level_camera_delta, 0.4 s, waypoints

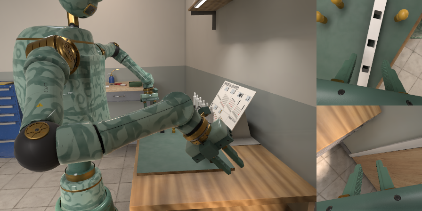R 183 287 512, 68 73 4, 71 -65 -28, 28. L -59 371 1364, 8 97 -23, -94 0 -33, 49. Base. Camera 455, -1 23 97, 100 3 0

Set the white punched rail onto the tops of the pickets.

R500500500 L493500521500500500500 B500500500
